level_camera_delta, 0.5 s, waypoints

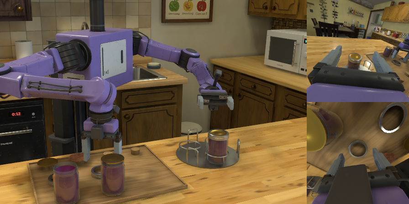R -152 487 1039, 0 100 0, -98 0 20, 88. L 227 375 1245, -4 0 -100, -100 0 4, 94. Camera 1471, 0 28 96, 100 -1 0

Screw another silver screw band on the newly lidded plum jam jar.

R499542501500495500500 L500500501500500500501
